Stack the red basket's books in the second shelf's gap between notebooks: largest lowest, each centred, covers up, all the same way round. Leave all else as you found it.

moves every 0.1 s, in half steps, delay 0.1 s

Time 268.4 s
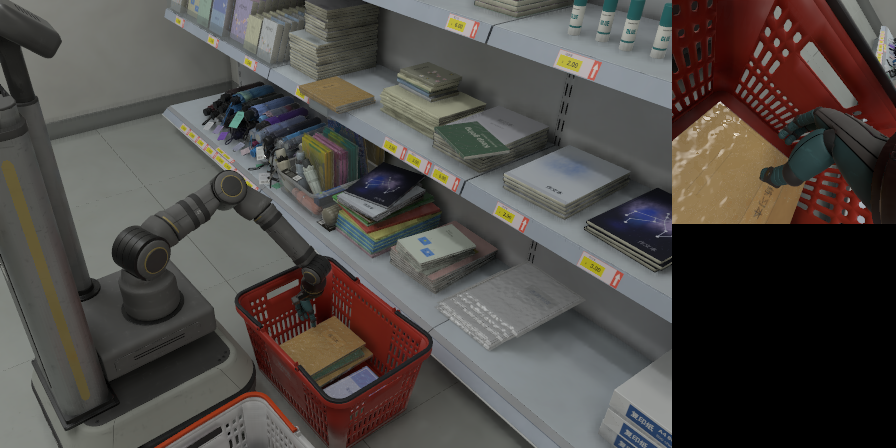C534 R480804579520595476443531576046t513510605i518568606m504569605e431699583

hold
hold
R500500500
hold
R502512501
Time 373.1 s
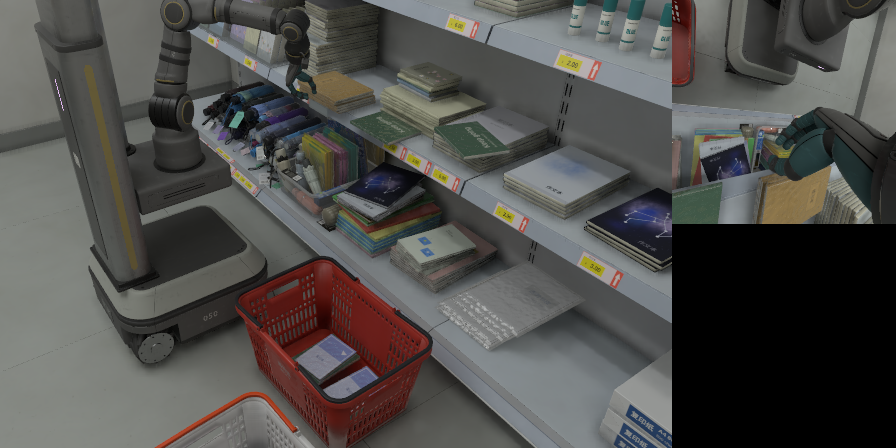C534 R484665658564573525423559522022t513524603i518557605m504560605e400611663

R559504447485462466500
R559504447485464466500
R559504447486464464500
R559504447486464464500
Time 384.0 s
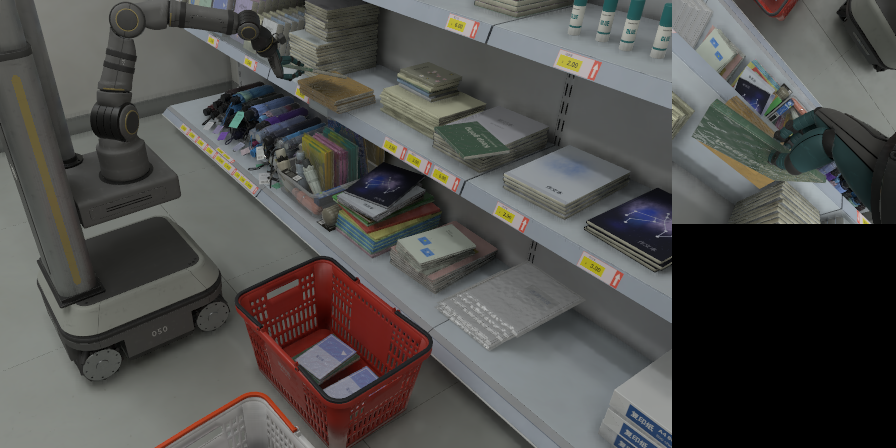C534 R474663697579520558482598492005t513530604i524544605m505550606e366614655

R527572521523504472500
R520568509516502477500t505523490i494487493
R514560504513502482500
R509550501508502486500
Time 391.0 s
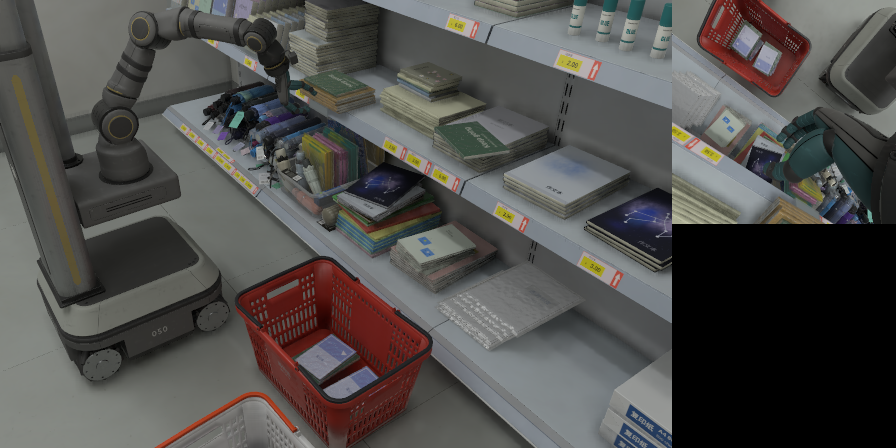C534 R484658619580547537457588481032t513517605i518561605m503562605e384618643

R525516355500512496500
R525518352500512496500
R524518354499510497500
R522516360501510498500
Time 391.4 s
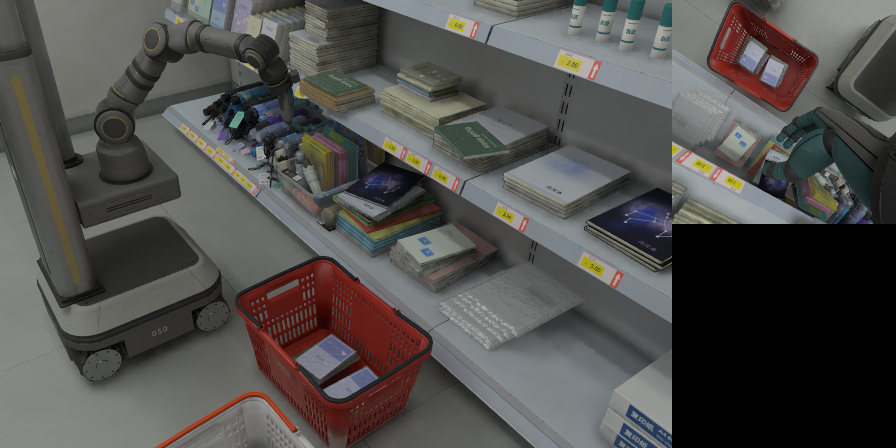C534 R488661598583545532458589483032t513517605i518561605m503562605e394624634

R521516366501510498500
R520514375501510498500
R519514386501510498500
R513510419
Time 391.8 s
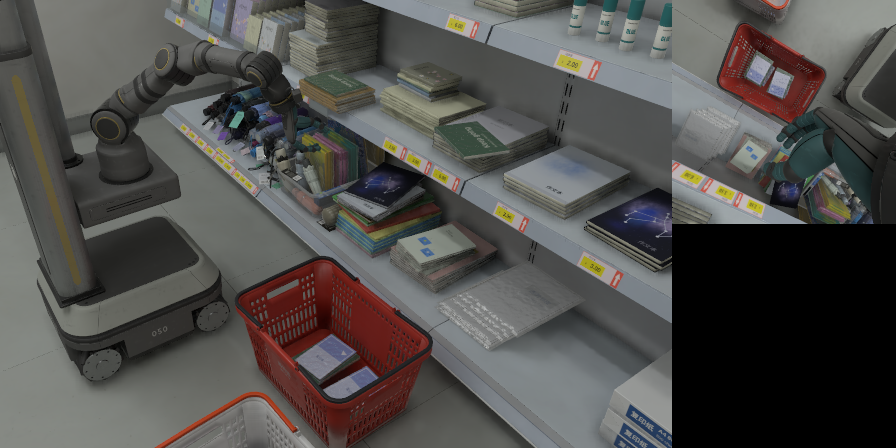C534 R492663578585545528457589486032t513517605i518561605m503562605e402635618

R506506455
R503500483
hold
hold
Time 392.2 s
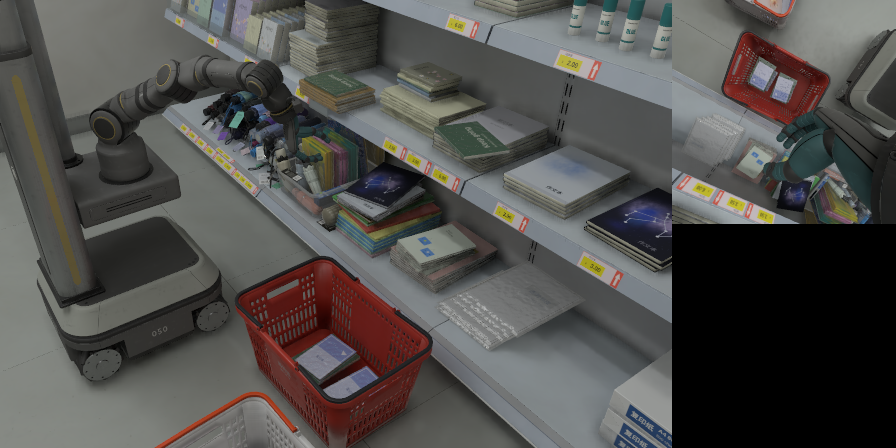C534 R493664572585544527458590487032t513517605i518562605m503562605e403639612

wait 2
R501490503e500486504
R501472503e500470504
R500452500e501454503
R500442500e500444500
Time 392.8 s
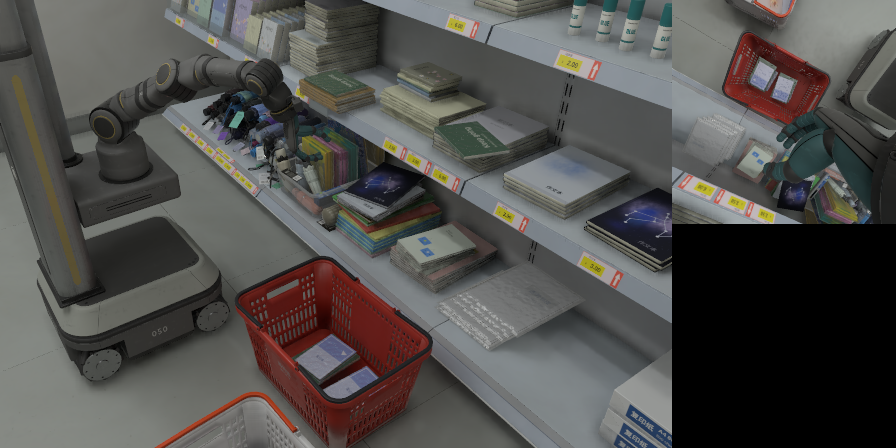C534 R493661572586544527458590487032t513517605i518562605m503562605e403635613

R500440500e499440502
R502450501e499446502
R502468501e497466501
Re499484502
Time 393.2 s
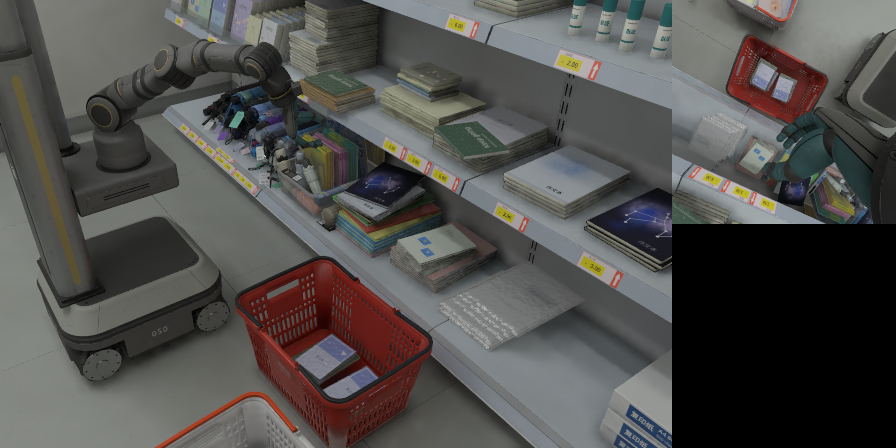C534 R493653572586544527458590487032t513517605i518562605m503562605e403627613

R500494500
hold
hold
hold
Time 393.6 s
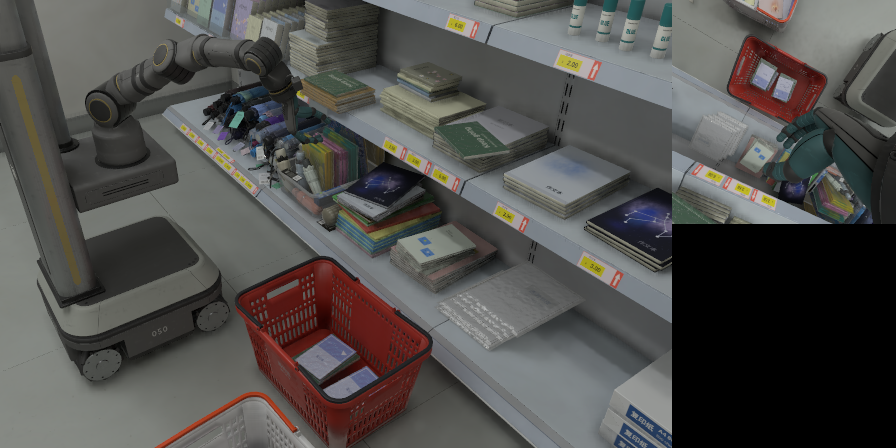C534 R493652572586544527458590487032t513517605i518562605m503562605e403626612

B502499500
B510497500
B522494500
B535490500
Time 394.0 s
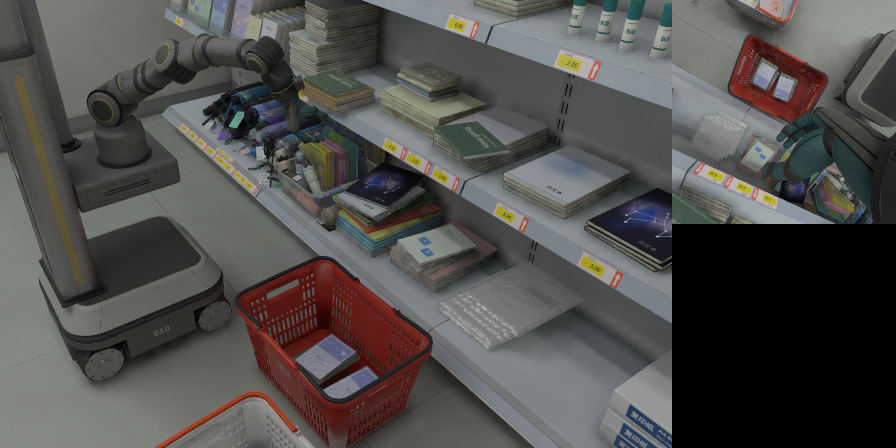C534 R496651573586544527458590487032t513517605i518562605m503562605e407626614

B546487500
B554485500
B560483500
B563482500
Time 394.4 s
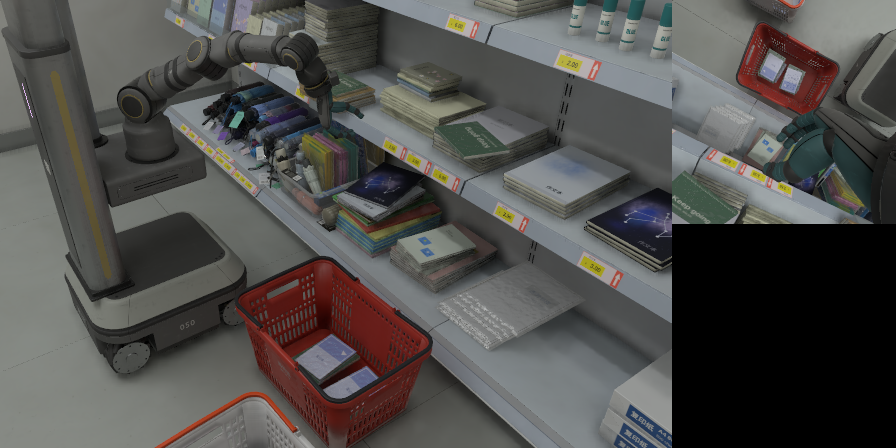C534 R521651583586544527458590487032t513517605i518562605m503562605e428626622

B563482501
B561483501
B556484500
B548487500
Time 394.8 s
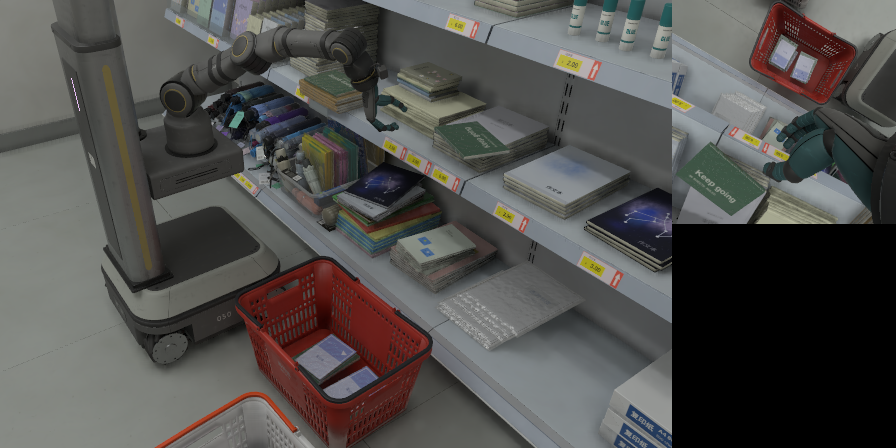C534 R546652592585545527457590487032t513517605i518562605m503562605e453626631

B538489500
B528492500
B515496500
hold
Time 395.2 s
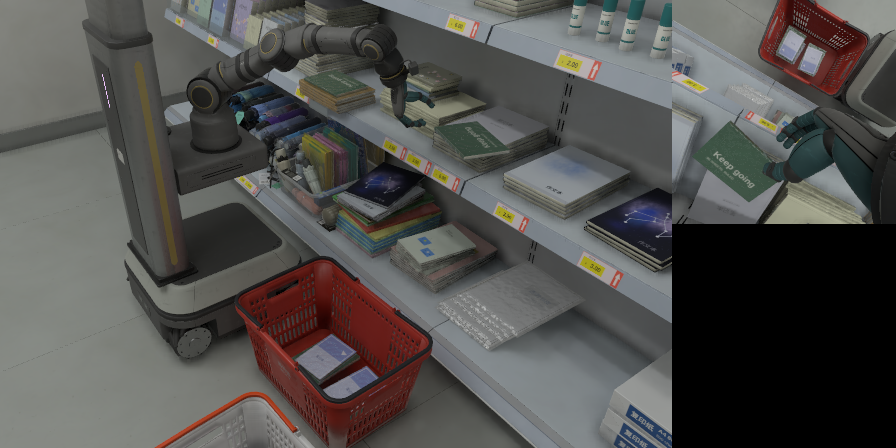C534 R556652595585545527457589487032t513517605i518562605m503562605e466626636

hold
hold
hold
R509520505502500492500
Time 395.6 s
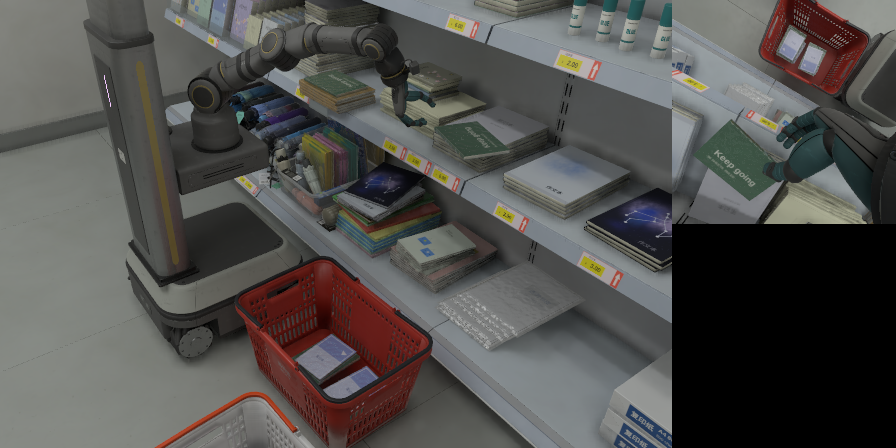C534 R555652595585544527458590487032t513517605i518562605m503562605e465626636

R517544510505500484500
R528576519507500472500
R536596526510500464500
R539604528511502462500
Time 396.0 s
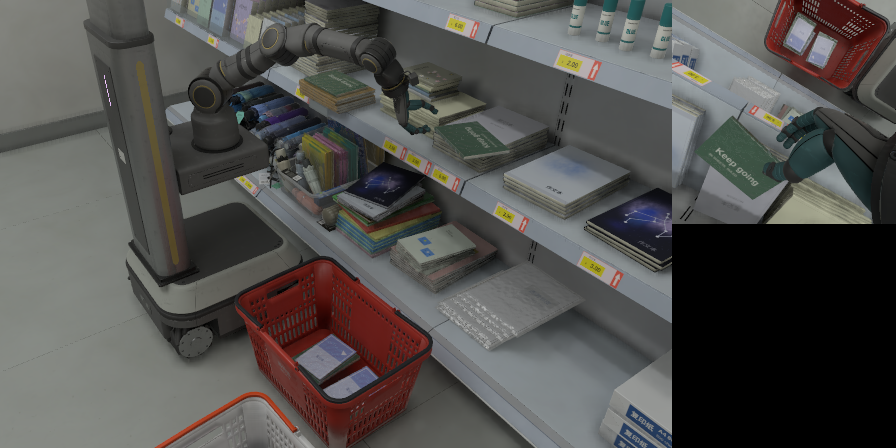C534 R559660598590532529469595490032t513517605i518562605m503562605e465624641

R542598527511502462500
R544578524510502467500
R550554522508502470500
R550532518
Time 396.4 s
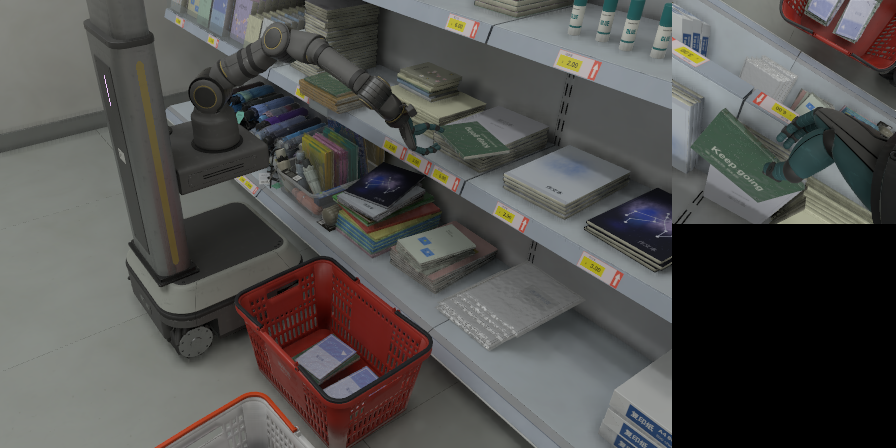C534 R566673602595512530488599496032t513517605i518562605m503562605e467625643

R546516516503500488500
R543506514
R540502512
R527500509
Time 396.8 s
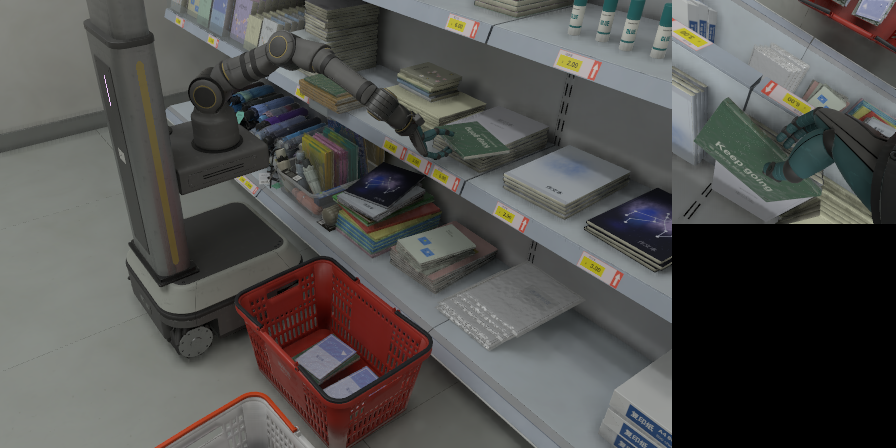C534 R573675604595507530493600498032t513517605i518562605m503562605e469630641

R516500505
hold
Rt500504500i500497500m500498500
Rt500506500i500495500m500495500
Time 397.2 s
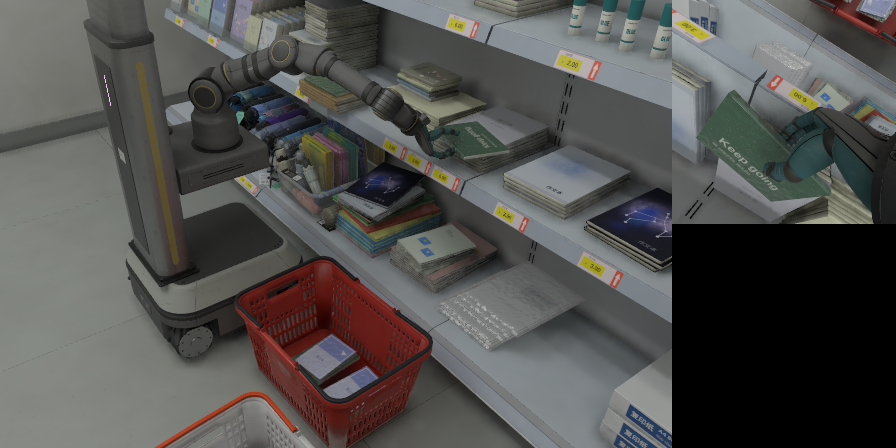C534 R575675605595507530493600498031t513518605i518561605m503561605e470632641

Rt500506500i500495500
Rt500505500i500495500m500495500
Rt500505500i500495500m500495500
Rt500504500i500495500m500495500
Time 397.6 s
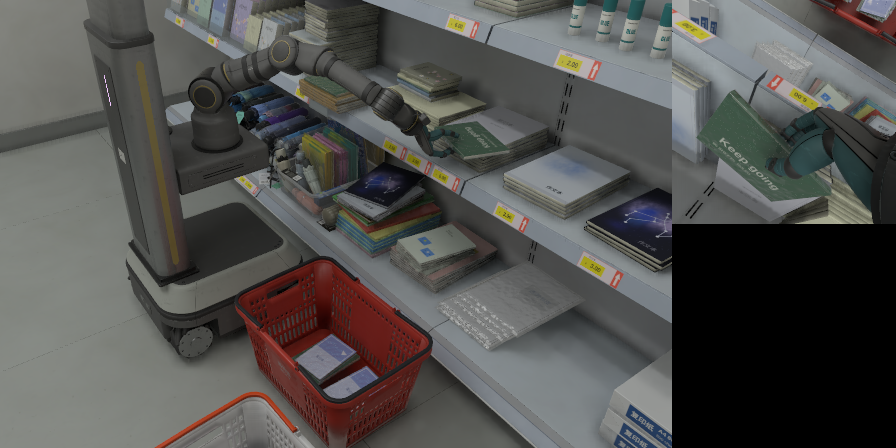C534 R575675605595507530493600498016t513525605i518554605m503554605e470632641

Rt500505500i500494500m500495500
Rt500505500i500494500m500495500
Rt500505500i500494500m500495500
Rt500505500i500499500m500495500
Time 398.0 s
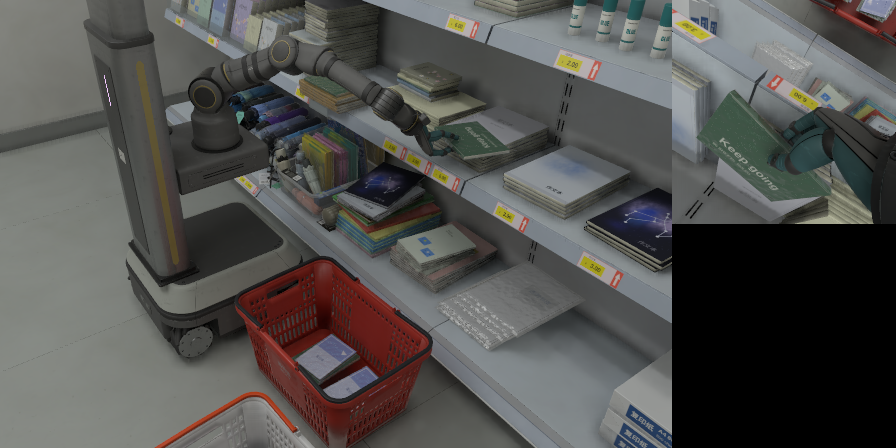C534 R575675605595507530493600498008t513529605i518549606m503549606e470632641

Rt500505498i499496498m500499499
Rt501513495i499490496m500497498
Rt502520491i499485494m500494496
Rt502521491i499485494m501493497
Rt502521491i499485494m501493497
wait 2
R497486501501500503500
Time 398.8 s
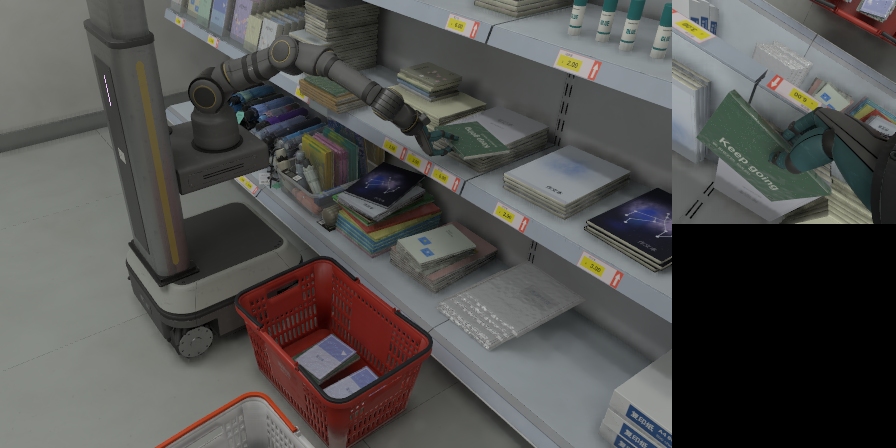C534 R575675605595507530493600498005t513531604i519548606m504548605e470632641

R497472501499500506500
R494460499498500508500
R490456497497500510500
R477454491496500511500
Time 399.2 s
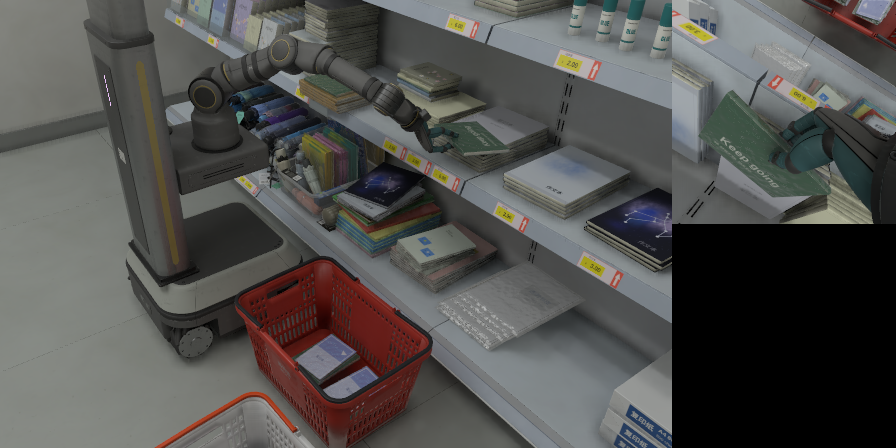C534 R575672604595510530490599497005t513531604i519547606m504549605e470631641

R461454484496500514500
R440448476494500518500
R425444470493500519500
R415442466494500522500
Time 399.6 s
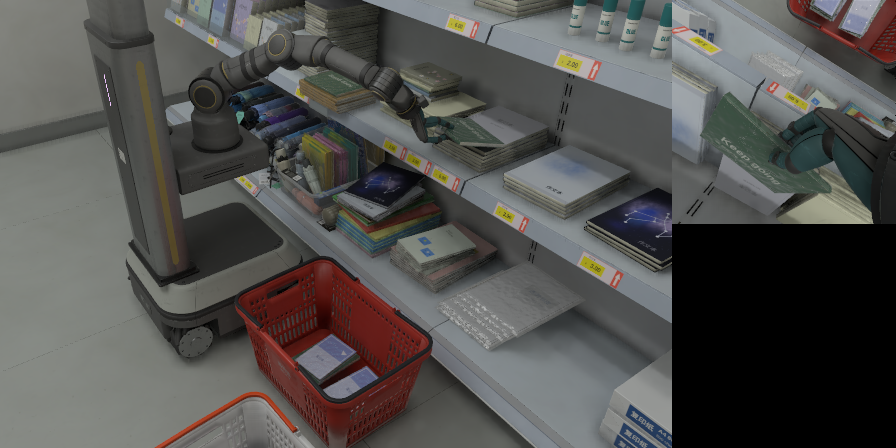C534 R567664601593520529481598494005t513531604i519547606m504549605e467626642

R414444465494500522500
R423450469495500520500
R436458474494500518500
R459472483
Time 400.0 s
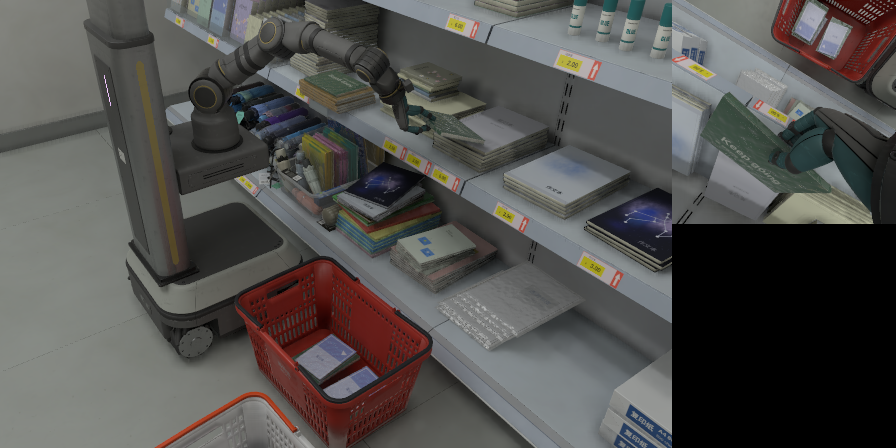C534 R554656596591531528470595491005t513531604i519547606m504549605e463620642

R477484491
hold
hold
hold
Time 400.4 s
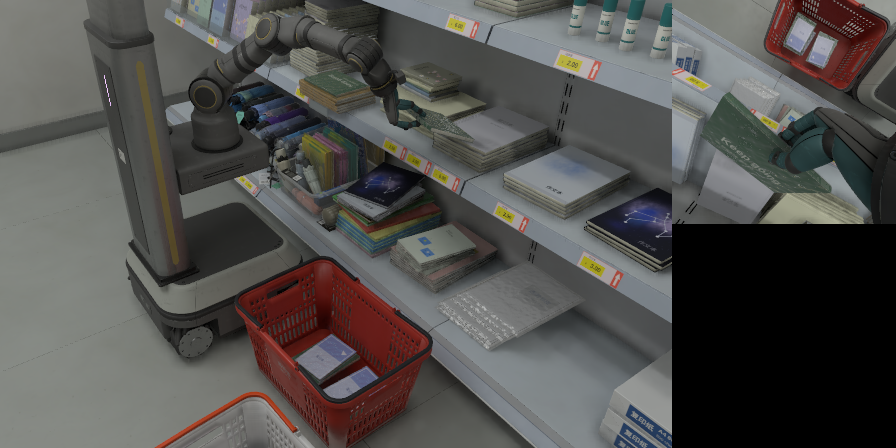C534 R551654594590534528467594490005t513531604i519547606m504549605e462619642

hold
Rt503521491 B497501500
B489503500
B477506500
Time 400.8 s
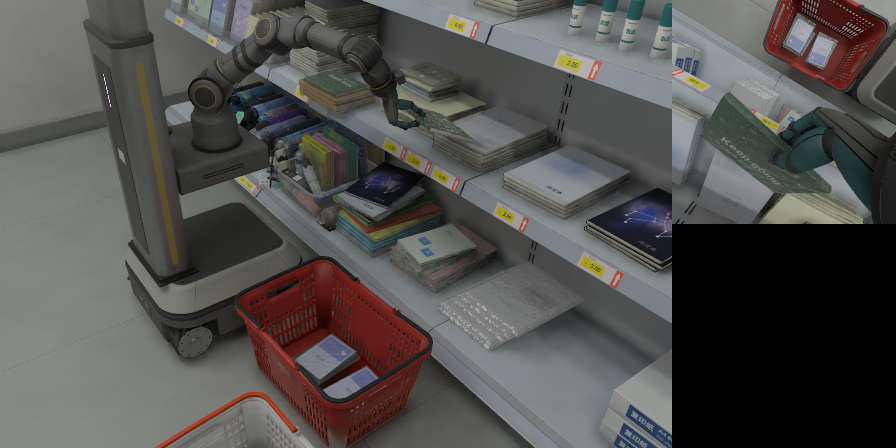C534 R550654594590534528467594490005t513531604i519547606m504549605e460619642

B464510499
B454513499
B446516499
B440517499
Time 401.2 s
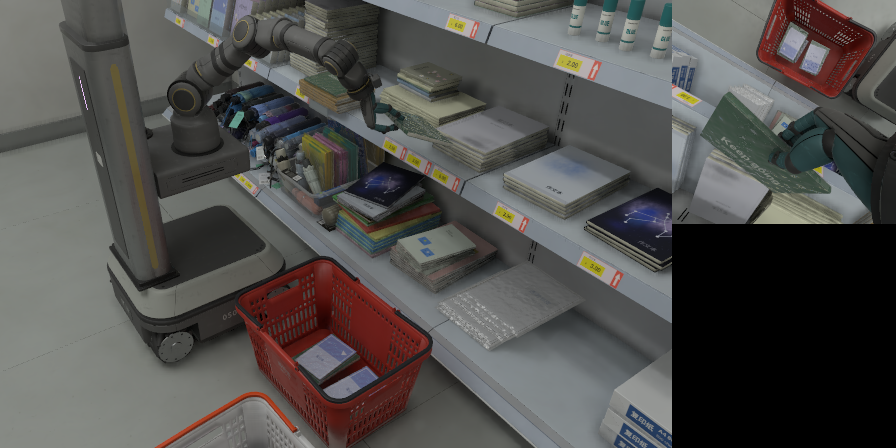C534 R532654587590534528467594490005t513531604i519547606m504549605e442619635

B437518499
B437517499
B440517499
B445516499
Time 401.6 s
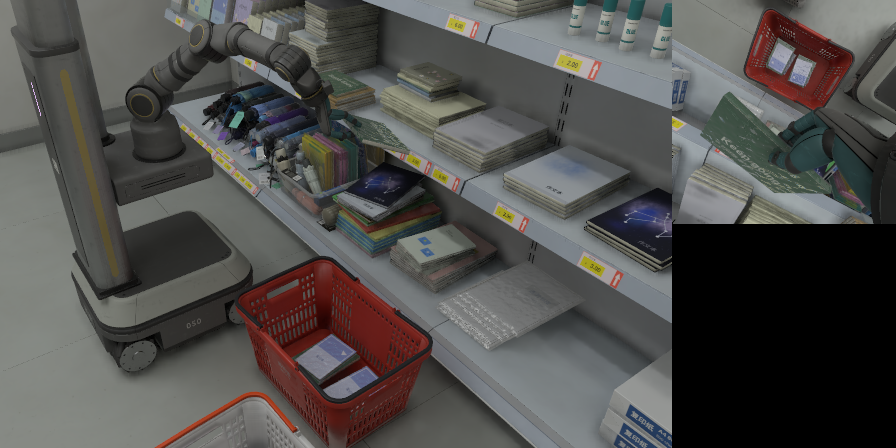C534 R503654576590534528468594490005t513531604i519547606m504549605e417619625

B452514499
B461511499
B472507499
B485504500
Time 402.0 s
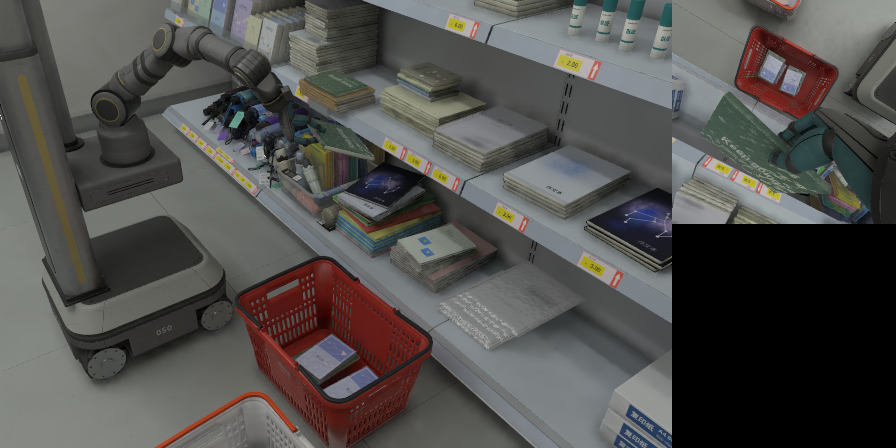C534 R489654570590534527468594490005t513531604i519547606m504549605e400619619

hold
hold
hold
hold
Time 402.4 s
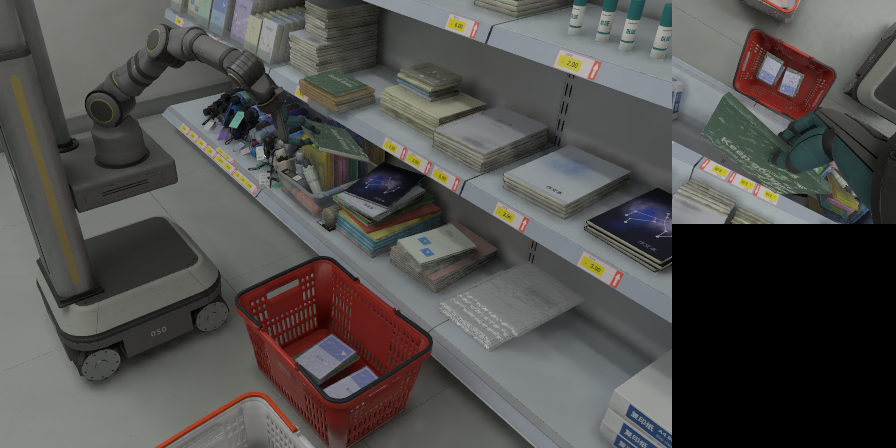C534 R488654570590534527467594490005t513531604i519547606m504549605e399619619

R500500500t504521491i498485493
R500510500e500510500
R502526501e500526500
R499544502e500542500
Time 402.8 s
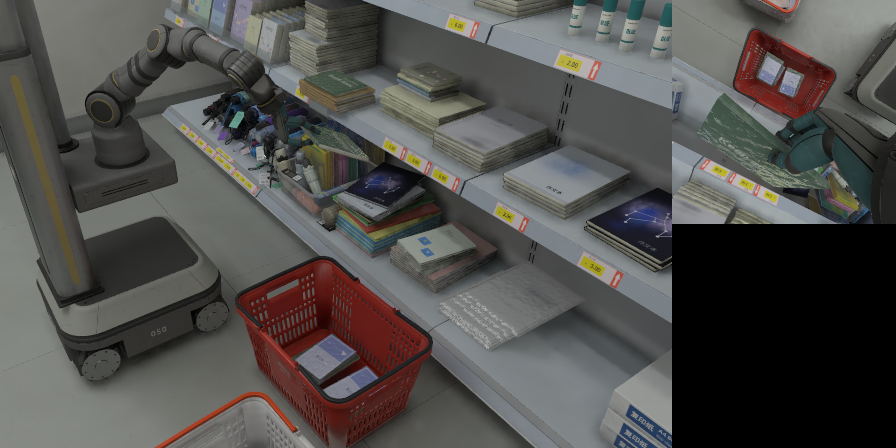C534 R488656570590534527468594490005t514530605i522545605m504549605e399620619

R501556503e499554502
R499558502e500558500
R500550500e500556500
R500532500e500538500
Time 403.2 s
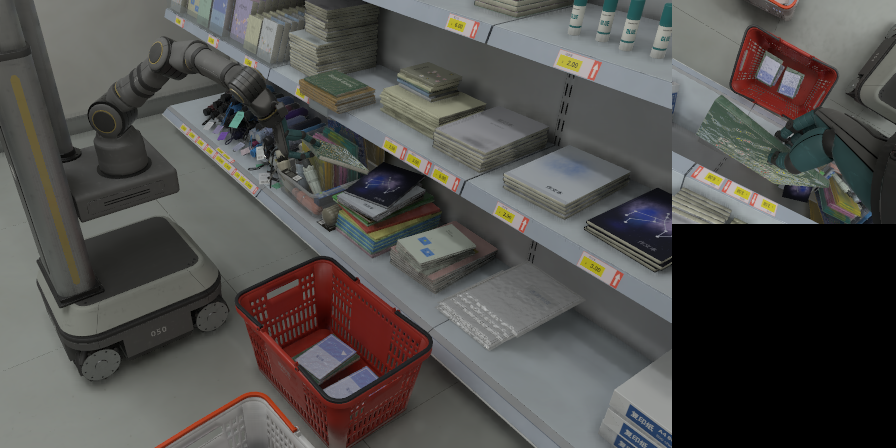C534 R488665570590534527467594490005t514529605i523545605m504549605e399629619

hold
hold
Rt504523490i494486493
hold
hold
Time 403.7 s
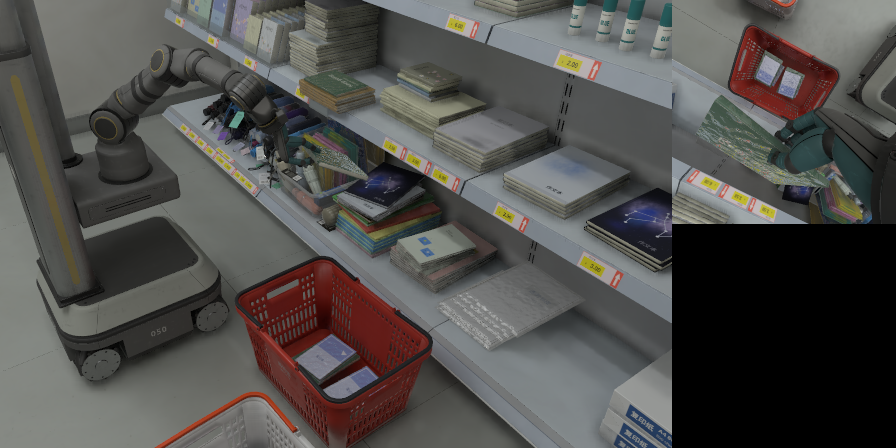C534 R488667570590534527468594490005t514529605i522545605m504549605e399631619

R493494535500498500500
R488488572499494502500
R484484604499492502500
R480482618498490503500
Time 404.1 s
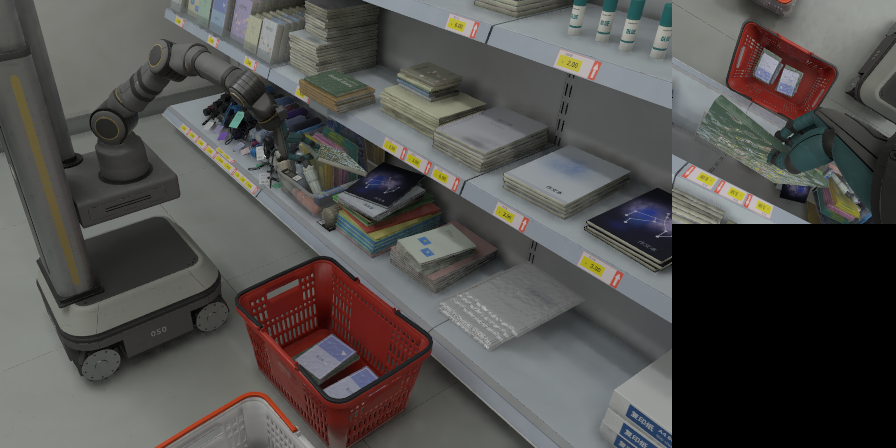C534 R487665579589534529467594489005t514529605i522545605m504548605e396627625

R478482629498490503500
R476480637498488503500
R475480643500488504500t505523490i494485493
R476480645500488504500
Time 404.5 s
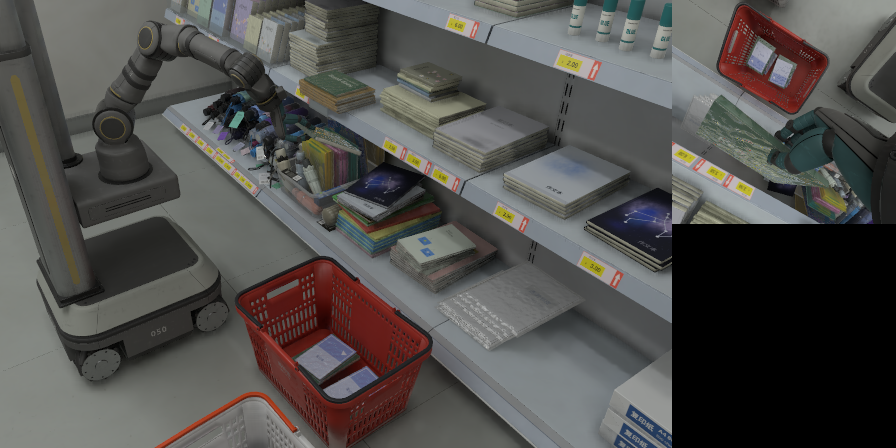C534 R483662599587536534467593486005t514529605i521545605m504548605e387619636

R476480645500488504500
R476478645498488503500t504524490i498486494
R476478645498488503500
R476478645498488503500
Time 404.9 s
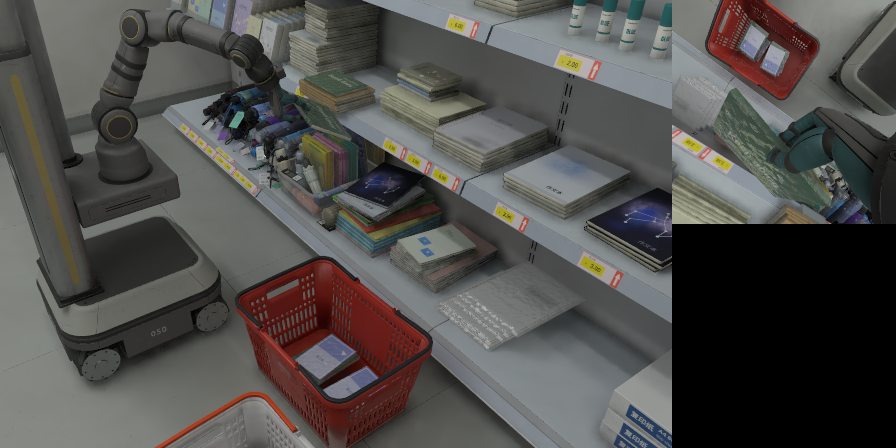C534 R479659623584538538466592483004t516530605i519547605m504546604e375613641

R476480645500488504500
R477480644500488504500
R477478644501488503500t502523490i497484493
R477478644499488502500
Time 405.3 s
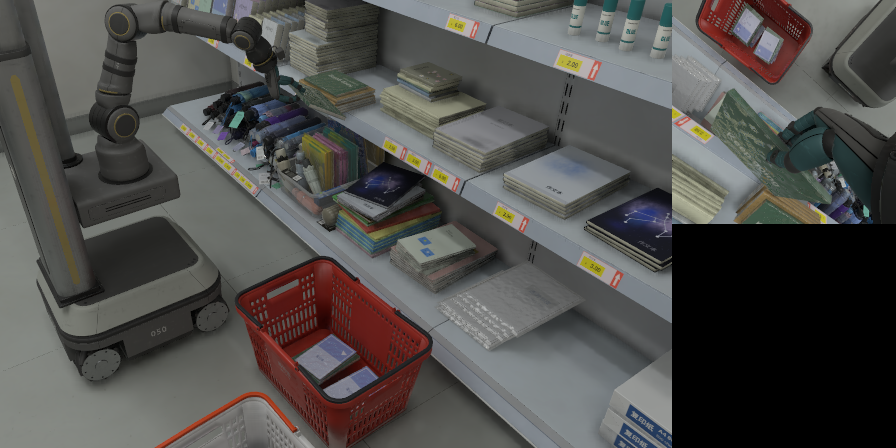C534 R475656646580541543465591480004t516530605i518547605m504547604e367611642

R476478645499488502500
R476480645498488503500i500486494m500496498
R477480639500490504500
R478480633500490504500
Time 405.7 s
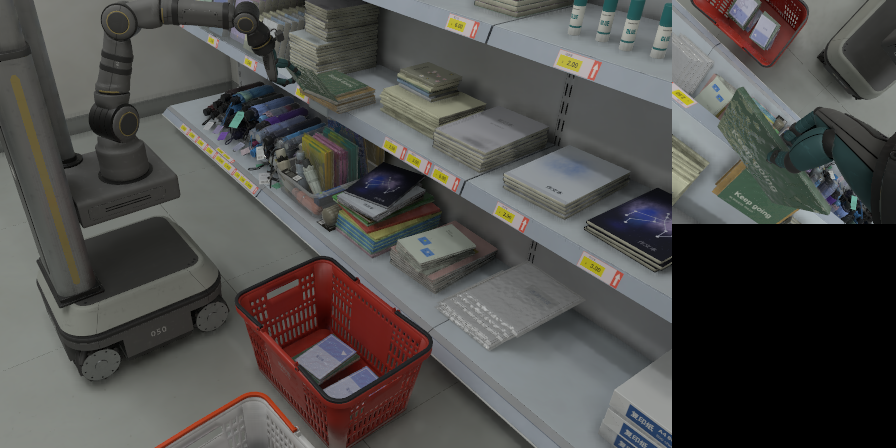C534 R471653668577542548464591477004t516530605i517548606m504546604e365611645

R480482625499490502500
R483484613499490502500t501523490i500485494m500497499e503514546
R488488581e503514539
R493492544
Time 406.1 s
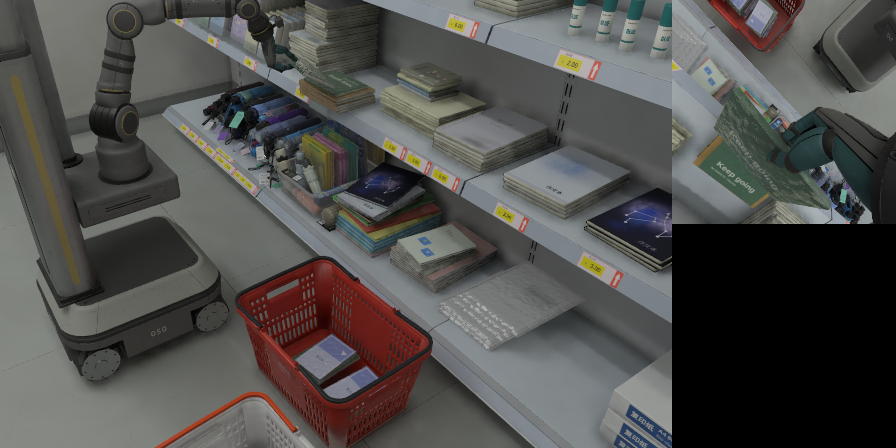C534 R467651688574544551464590474005t515530605i520547606m504548605e366613652

Rt501523490i497484493m500495498
hold
hold
Ri500486494m500494497
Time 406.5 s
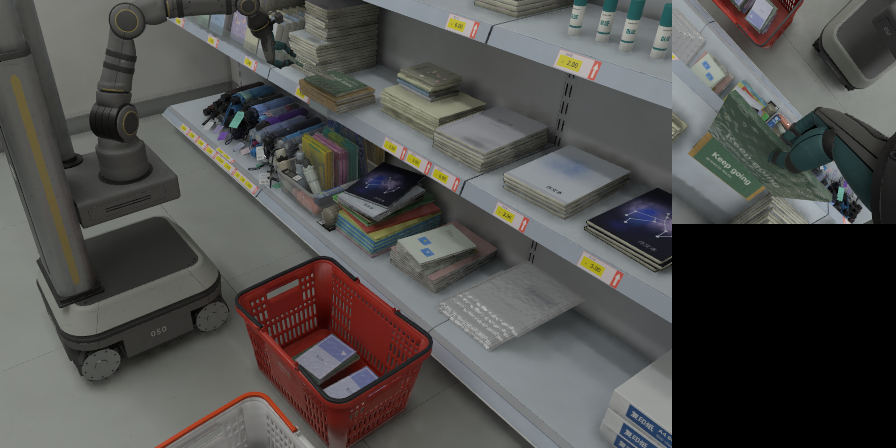C534 R467650689574544552464590474004t513530605i515548606m503547605e366613653

R502502501501500498500
R511516509506500490500
R522532522509498480500e490500510
R532550533514498469500e486502520
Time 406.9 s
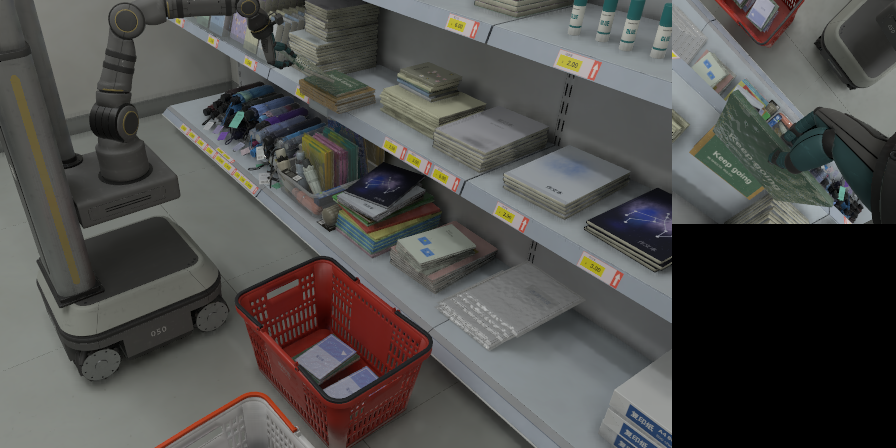C534 R469653691576538553470593477004t513530605i515548606m503547605e365613653

R540562539516500461500e489506523
R541568540518500457500e498506520
R542572539518502457500
R536574530518502462500
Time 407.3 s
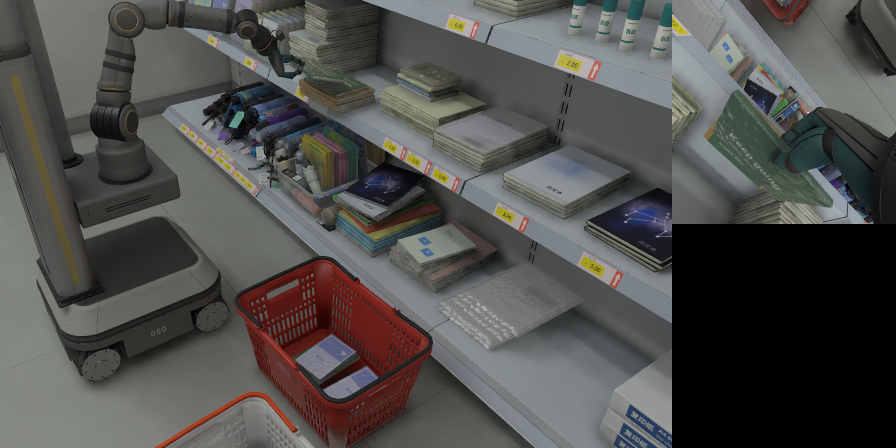C534 R475662698581518556488598485004t513530605i515548606m503547605e364614656

R527572521516502468500
R519568511514502476500t501522490m501496498
R513558505511502481500
R508546502508502486500
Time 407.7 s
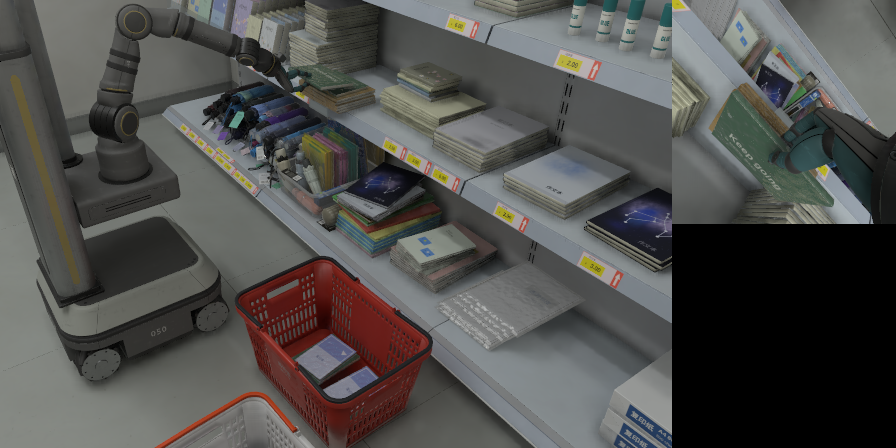C534 R479672701582500557504600494004t513531605i515548606m504547605e370615655

R504534498506502490500t501517493i501489495m500496498
Rt500506499i501496499m500498500
Rt500499500i499500500m499500500
Rt500499500i499501500m500501500
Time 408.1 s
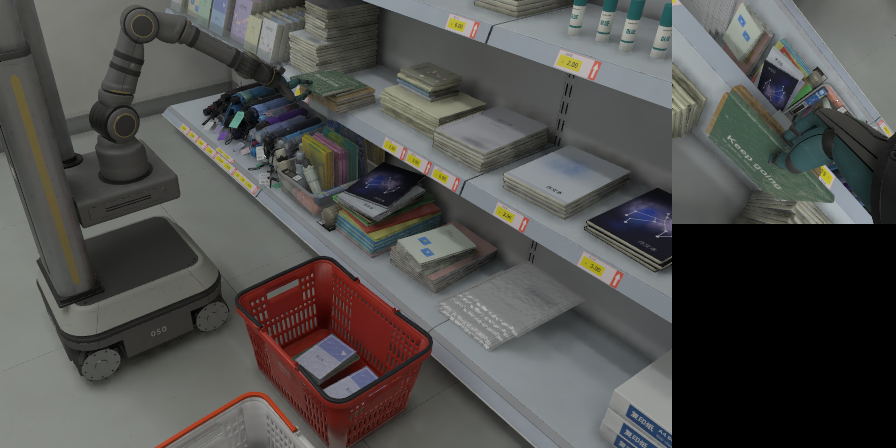C534 R479676701583495556508600496007t513529605i516549606m503548605e373615652

Rt500498500i499502500m500502500
R500500500t500498500i500502500m500502500
Rt500495500i500505500m500506500
Rt500493499i501508499m500509499
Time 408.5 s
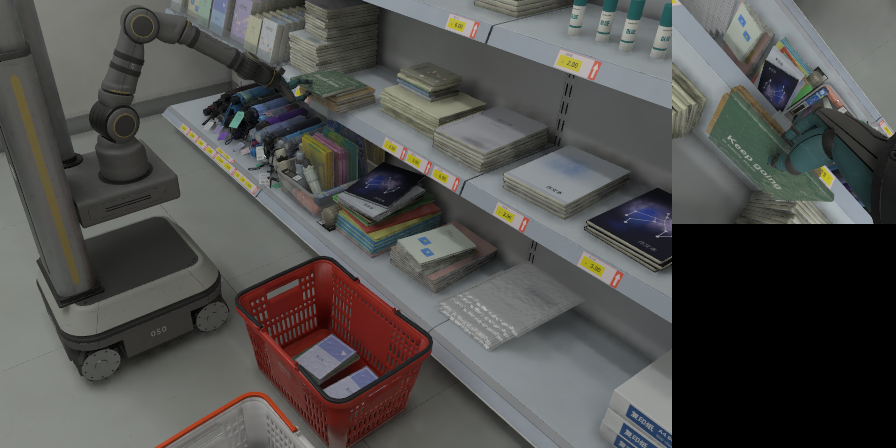C534 R479676701583495556508600496013t513526605i515552606m503552605e373615652

Ri502506500m500507500
Rt500497500i502503500m500502500
hold
hold
R484500488i500499500
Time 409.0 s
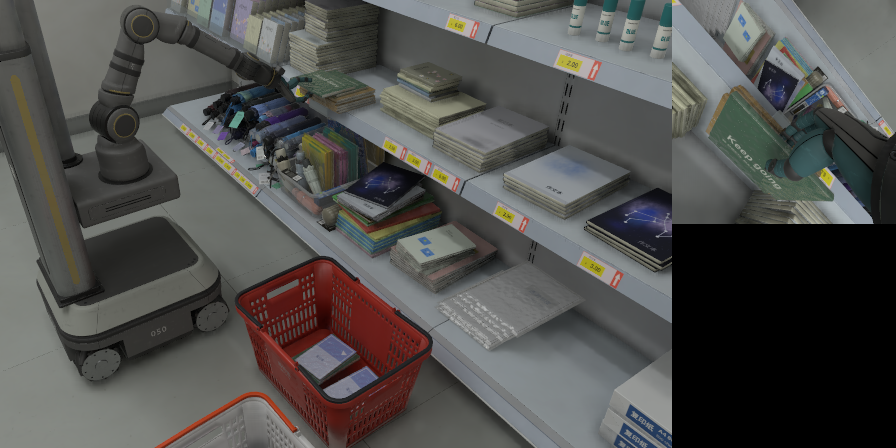C534 R479676701583495556508600496024t512521605i517558606m503557605e373615652

R467502476499500502500t500498500i500502500m500502501
R452502467499500506500t500492500i500507500m500508501
R452504467496500511500i500508500m500508500
R462504478494498515500e478486466
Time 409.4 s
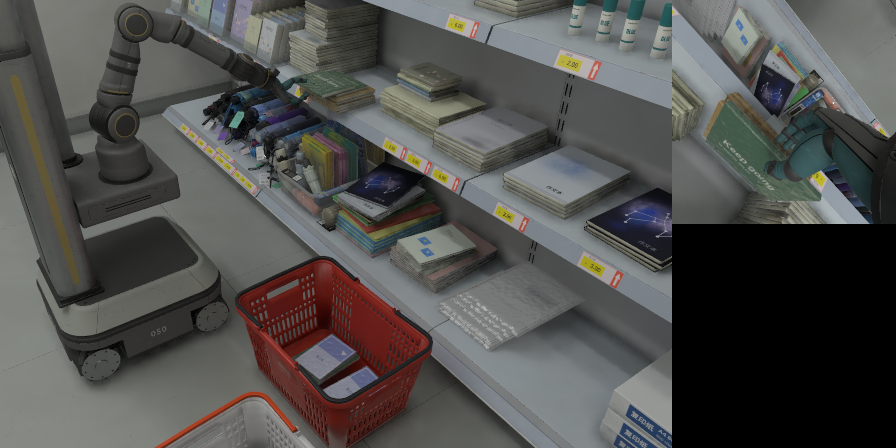C534 R472677696583499556505600495037t512515605i517564606m503564605e369612648

R478506487492498518500e486494487
R488508493491500520500
R493510496491500520500
R495512497489500523500
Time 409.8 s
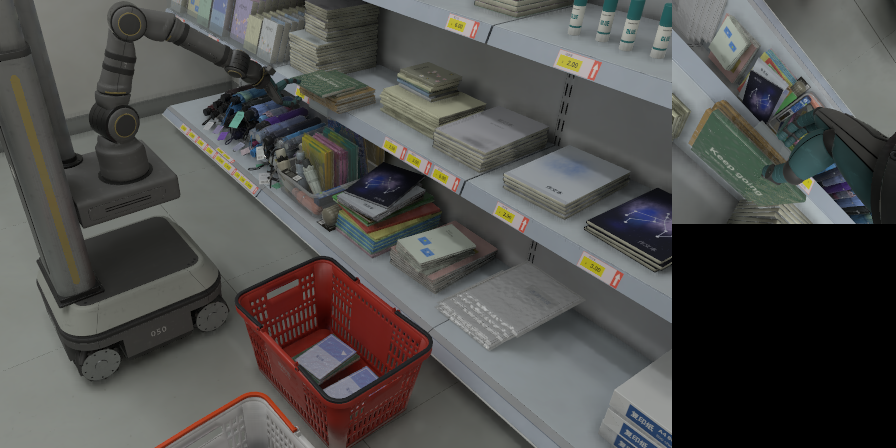C534 R470678695582508557496600491039t512513605i517566606m503565605e367612647

R494512499486500531500
R496514500483500537500
R504512505483502534500
R515510514487502527500
